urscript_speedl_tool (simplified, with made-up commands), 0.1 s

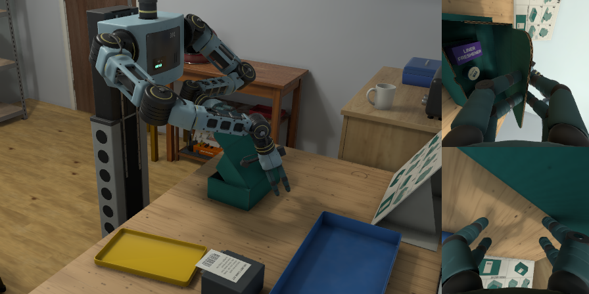R 206 716 1305, 37 91 16, -14 -12 98, 80, tips 18 -48 131, 19 48 131, -19 48 131, -19 -48 131. L 56 590 1449, 70 35 -62, 31 -93 -18, 0, tips 18 16 129, 19 3 128, -19 5 125, -19 18 130. Base. Camera 798, 1 42 91, 100 -3 0

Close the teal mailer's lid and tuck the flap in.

right: speedl(in_tool([0.010, 0.009, -0.002, 0.04, -0.01, 0.08]), a=5)
right: rq_move(64)
right: set_thumb([0.000, 0.000, 0.000])
right: set_index([0.000, 0.000, 0.000])
right: set_middle([0.000, 0.000, 0.000])
right: set_ring([0.000, 0.000, 0.000])
left: speedl(in_tool([0.007, -0.058, -0.002, -0.55, -0.07, 0.15]), a=5)
left: rq_move(255)
left: set_thumb([0.000, 0.000, 0.000])
left: set_index([0.000, 0.000, 0.000])
left: set_middle([0.000, 0.000, 0.000])
left: set_ring([0.000, 0.000, 0.000])
set_base([0.000, 0.000, 0.00])
